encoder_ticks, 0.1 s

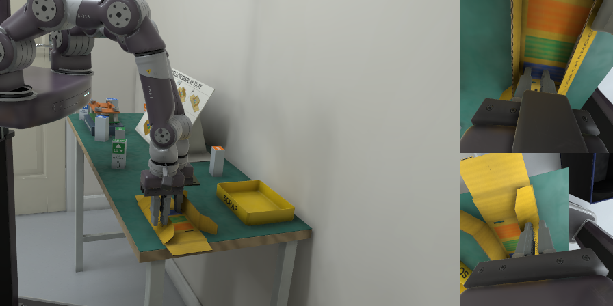R joints 2 50 26 88 0 16 -122, 446 -206 836, -2 0 -100, -87 -49 1, 13. L joints -35 66 19 64 0 31 -26, 451 -86 814, 1 0 -100, -87 -49 0, 21. Torso joints 782. Base. Camera 669 -1253 1367, -6 95 -31, 99 10 10
2076,2616,2347,3054,2043,2233,665,13,1649,2796,2261,2779,2046,2399,1757,21,782,0,0,2048

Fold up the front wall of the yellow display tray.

2068,2655,2340,3016,2049,2235,668,13,1650,2810,2260,2769,2046,2397,1754,22,781,0,0,2048
